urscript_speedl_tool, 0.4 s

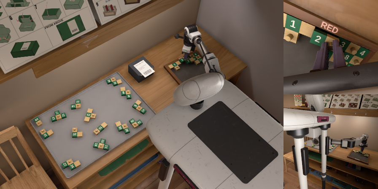R 322 1540 1376, 0 100 -1, 34 0 94, 10. Base. Camera 1593, 2 82 57, 100 -3 0

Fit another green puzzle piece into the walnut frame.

speedl(in_tool([0.004, 0.004, 0.034, 0.00, 0.00, 0.00]), a=5)
rq_move(254)
set_base([0.000, 0.000, 0.000])
